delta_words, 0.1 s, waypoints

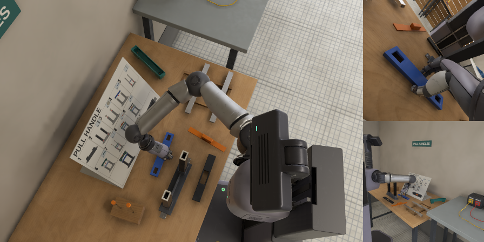R -63 1336 394, 0 100 0, 94 0 -34, 34, tips 14 15 105, 18 62 105, 3 63 105, -8 34 56. Base. Camera 1349, 1 93 37, 100 -1 0

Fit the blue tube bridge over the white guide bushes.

R ccw 1 close 19t501510499i500492500m500495500r500500500 B500500500
